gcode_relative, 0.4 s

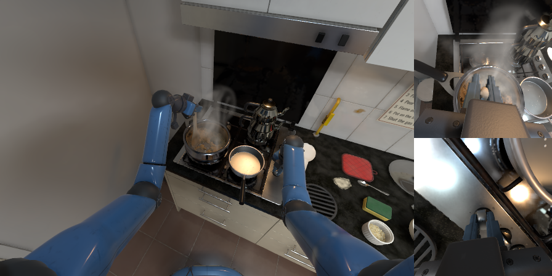R 580 -358 87, 0 0 -100, 82 57 0, 16. L 741 43 367, 59 -49 -64, -64 -77 -1, 14. Base. Head 0 50. Camera 107 -1 911, 64 0 -77, 0 -100 0

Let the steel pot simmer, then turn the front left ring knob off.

T1 G91 G1 X0.0 Y0.0 Z0.0 A0.0 B0.0 C0.0 S0.3
T2 G91 G1 X0.0 Y0.0 Z0.0 A0.0 B0.0 C0.0 S0.2
